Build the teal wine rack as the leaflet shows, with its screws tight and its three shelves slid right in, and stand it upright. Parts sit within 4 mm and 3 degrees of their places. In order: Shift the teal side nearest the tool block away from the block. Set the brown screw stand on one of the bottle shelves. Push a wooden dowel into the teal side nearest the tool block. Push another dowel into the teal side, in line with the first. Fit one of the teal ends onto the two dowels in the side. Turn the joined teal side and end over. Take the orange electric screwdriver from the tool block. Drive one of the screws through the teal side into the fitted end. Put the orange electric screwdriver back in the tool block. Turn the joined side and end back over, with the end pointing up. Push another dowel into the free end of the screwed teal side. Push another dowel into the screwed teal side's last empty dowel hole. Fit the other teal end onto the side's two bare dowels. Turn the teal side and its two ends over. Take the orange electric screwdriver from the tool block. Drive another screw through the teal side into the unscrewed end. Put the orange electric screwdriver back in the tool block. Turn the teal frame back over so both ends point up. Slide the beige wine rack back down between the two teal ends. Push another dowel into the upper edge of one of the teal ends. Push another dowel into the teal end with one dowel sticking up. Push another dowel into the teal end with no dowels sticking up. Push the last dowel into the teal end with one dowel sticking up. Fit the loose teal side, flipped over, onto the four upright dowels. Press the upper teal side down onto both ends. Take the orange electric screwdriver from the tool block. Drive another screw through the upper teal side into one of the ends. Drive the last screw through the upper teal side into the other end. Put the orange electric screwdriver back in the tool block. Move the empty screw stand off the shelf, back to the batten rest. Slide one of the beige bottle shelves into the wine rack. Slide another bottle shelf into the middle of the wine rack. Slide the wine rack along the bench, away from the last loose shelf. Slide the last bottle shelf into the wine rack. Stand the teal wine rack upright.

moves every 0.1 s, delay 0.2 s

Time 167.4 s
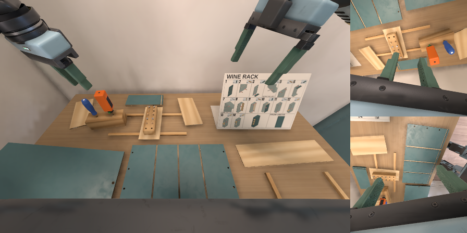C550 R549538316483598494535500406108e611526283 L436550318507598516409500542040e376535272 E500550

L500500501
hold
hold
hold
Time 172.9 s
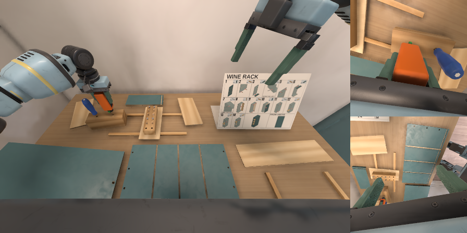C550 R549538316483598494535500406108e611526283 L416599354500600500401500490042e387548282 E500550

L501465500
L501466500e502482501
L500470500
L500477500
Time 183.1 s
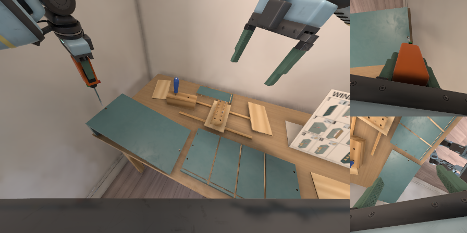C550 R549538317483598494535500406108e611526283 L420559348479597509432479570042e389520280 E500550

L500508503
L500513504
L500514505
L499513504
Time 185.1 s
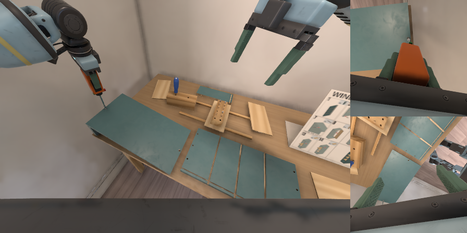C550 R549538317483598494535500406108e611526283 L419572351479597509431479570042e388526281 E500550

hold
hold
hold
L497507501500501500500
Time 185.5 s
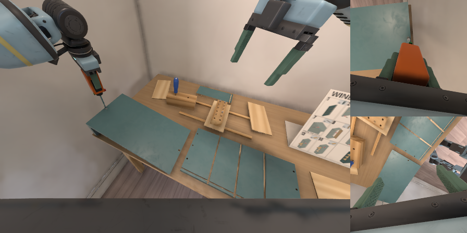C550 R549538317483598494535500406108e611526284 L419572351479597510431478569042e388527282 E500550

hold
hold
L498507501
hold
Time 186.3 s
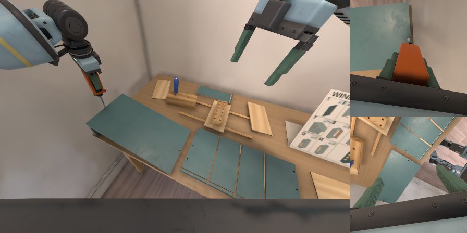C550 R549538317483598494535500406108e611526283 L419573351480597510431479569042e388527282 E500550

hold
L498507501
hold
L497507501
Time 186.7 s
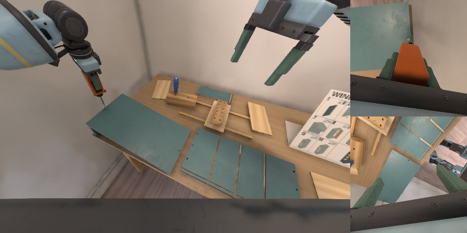C550 R549538317483598494535500406108e611526284 L419573351480597510431479569042e388527282 E500550

hold
hold
L498507501
hold
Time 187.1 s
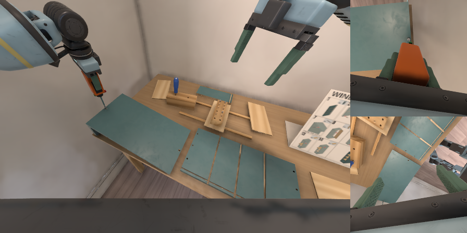C550 R549538317483598494535500406108e611526284 L419574351480597510430479569042e387528282 E500550

L498507501
L497507501
hold
L497507501
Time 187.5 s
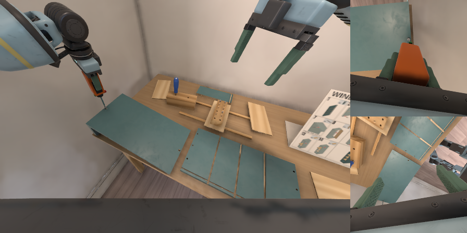C550 R549538317483598494535500406108e611526284 L419574351480597510430479568042e387528282 E500550

hold
L498507501
L498507501
L497507501
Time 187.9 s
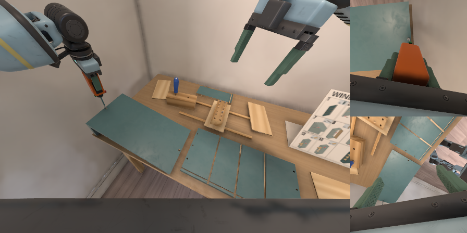C550 R549538317483598494535500406108e611526284 L418574351480597510430479568042e387528282 E500550

L497507501
L497507501
hold
L498508501
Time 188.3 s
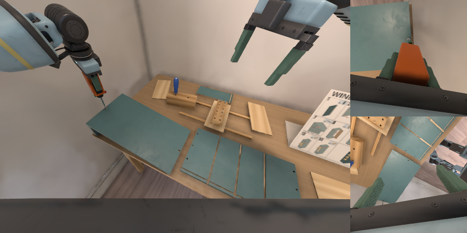C550 R549538317483598494535500406108e611526284 L418575351480597510430479568042e387528282 E500550

hold
hold
L497507501
L497507501
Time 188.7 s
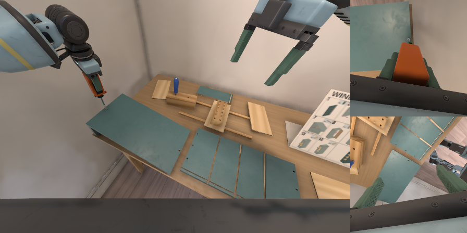C550 R549538317483598494535500406108e611526284 L418575351480597510430478568042e387528282 E500550

L497508501
hold
hold
hold
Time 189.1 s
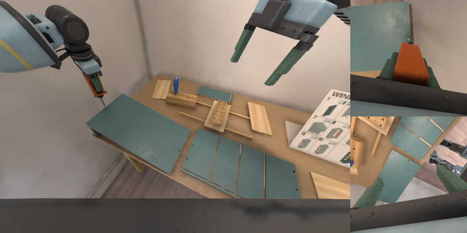C550 R549538317483598494535500406108e611526284 L418575351480597510430479568042e387529282 E500550

hold
L497508501
hold
hold
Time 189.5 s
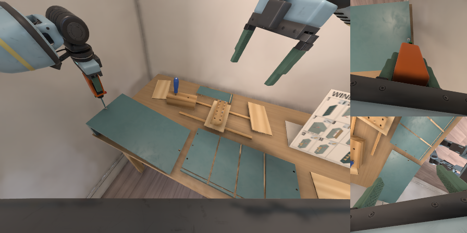C550 R549538317483598494535500406108e611526284 L418576351480597510430479568042e387529282 E500550

hold
hold
L497508501
hold
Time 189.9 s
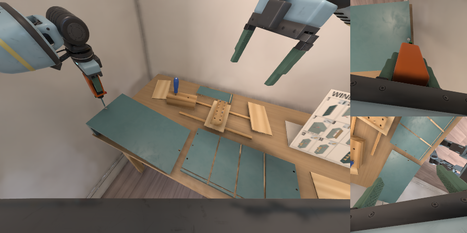C550 R549538317483598494535500406108e611526284 L418576351480597510430479568042e387529282 E500550

hold
hold
hold
L497508501
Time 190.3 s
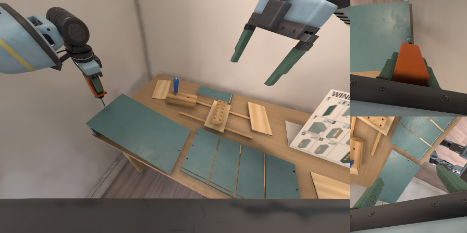C550 R549538317483598494535500406108e611526284 L418576351480597510430479568042e387529282 E500550

hold
hold
hold
hold
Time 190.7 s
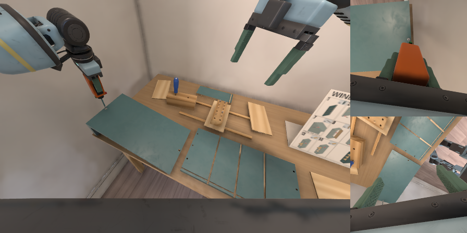C550 R549538317483598494535500406108e611526284 L418577351480597510430479568042e387529282 E500550

hold
hold
hold
L498506501
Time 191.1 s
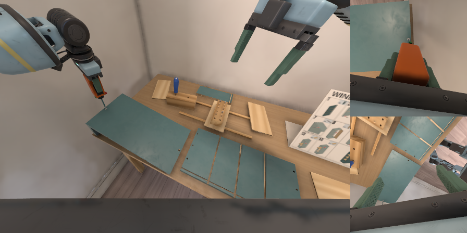C550 R549538317483598494535500406108e611526284 L418577351480597510429479568042e387529282 E500550

L498507501
hold
L498507501
hold
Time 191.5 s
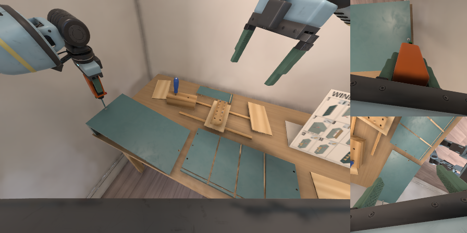C550 R549538317483598494535500406108e611526284 L418577352480597510429478567042e387529282 E500550

L498508501
hold
hold
hold
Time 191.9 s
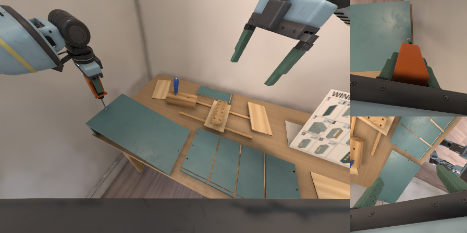C550 R549538317483598494535500406108e611526284 L418577352479597510429478567042e387530282 E500550

hold
L498507500
L498508500
hold
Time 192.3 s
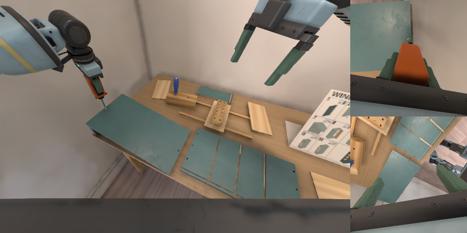C550 R549538317483598494535500406108e611526284 L418578352479597510429478567042e387530282 E500550

hold
hold
hold
L498508500
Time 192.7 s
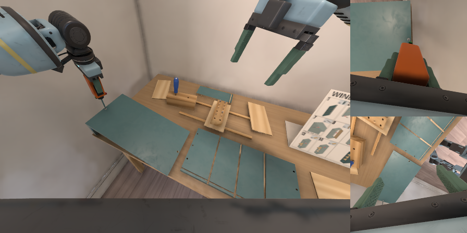C550 R549538317483598494535500406108e611526284 L417578352479597511429478567042e387530282 E500550

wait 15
L500502500
L502493499499503500500
L506477497499502500500
L509462495500501501500
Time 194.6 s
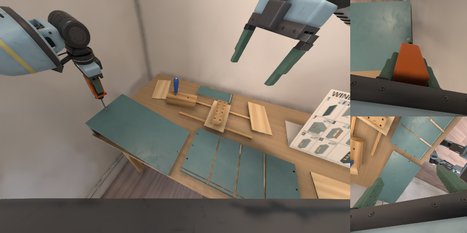C550 R549538317483598494535500406108e611526283 L417578351479597510429478567042e387530281 E500550

L509461495
L505474496501500501500
L502491499500499500500
hold
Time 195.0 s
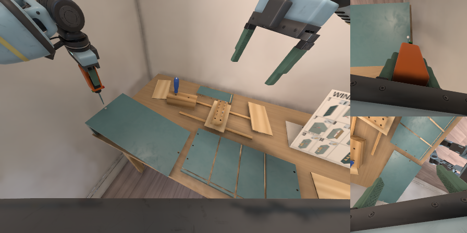C550 R549538317483598494535500406108e611526284 L420565350479597511430477567042e389524282 E500550

hold
hold
hold
hold
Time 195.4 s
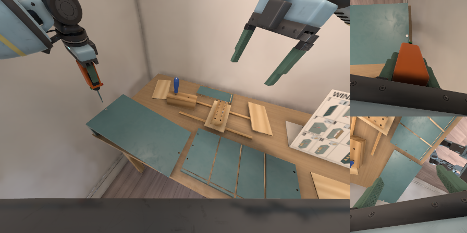C550 R549538317483598494535500406108e611526283 L421564350479597511429477567042e389524281 E500550

L499494500
L500485500
L501473499e505486499
L501466499e507483499
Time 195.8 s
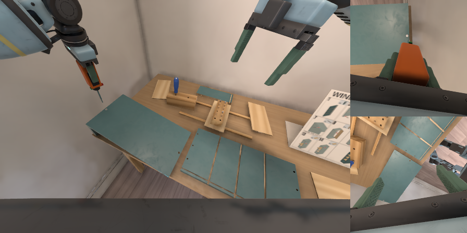C550 R549538317483598494535500406108e611526283 L420562350479597510429477567042e390523281 E500550

L500470500e507484499
L500480500e505486498
L500491500e503492499
Le501497499
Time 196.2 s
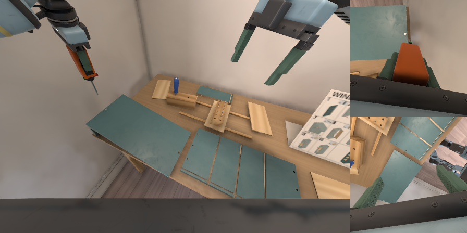C550 R549538317483598494535500406108e611526283 L421550350479597511429477567042e392516281 E500550

hold
hold
hold
hold
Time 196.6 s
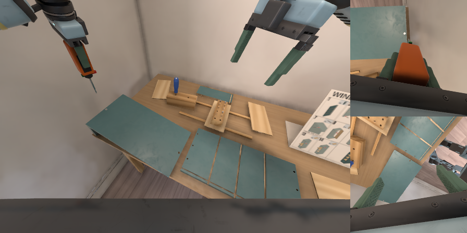C550 R549538316483598494535500406108e611526283 L421549350479597510429477567042e392516281 E500550

B501500496
B504499485
B509499470
B513498455
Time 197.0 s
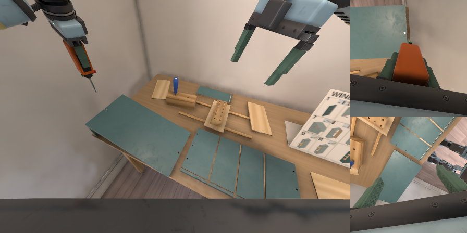C550 R549538316484598494535500406108e611526284 L421549350479597511429477567042e393516281 E500550

B516497442
B518497434
B520497429
B520497429
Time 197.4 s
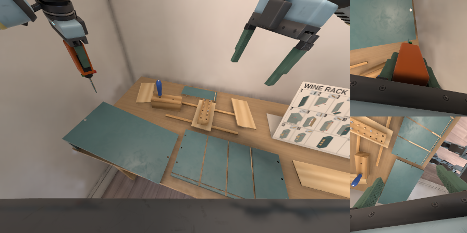C550 R549538316484598494535500406108e611526283 L421549350479597510429477567042e393516281 E500550

B519497432
B517497440
B514497450
B510498464
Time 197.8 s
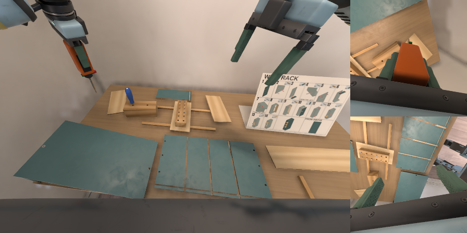C550 R549538316483598494535500406108e611526283 L421549350479597510429477567042e393516281 E500550

B505499480
hold
hold
hold
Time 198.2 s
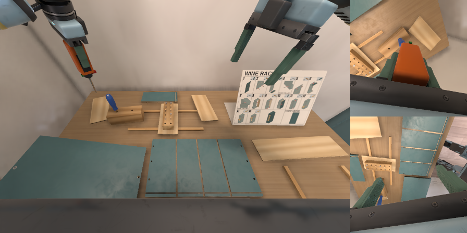C550 R548538316483598494535500406108e611526283 L421549350478597510429477567042e392516280 E500550

hold
hold
L503499502500496499500
L507499504501492497500
